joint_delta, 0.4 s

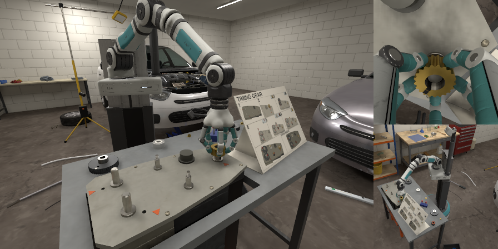R joints -36 57 72 0 50 -61, 591 392 95, 0 1 -100, -12 99 1, 46, tips 0 -30 146, 27 -9 145, 18 25 146, -19 26 146, -31 -9 146. Torso joints 746. Base. Camera 1139 197 385, -93 14 -33, 16 99 -2

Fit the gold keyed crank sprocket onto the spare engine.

R500525493500484500485t500534479i460512470m472466468r529463466l544511469 B500500500
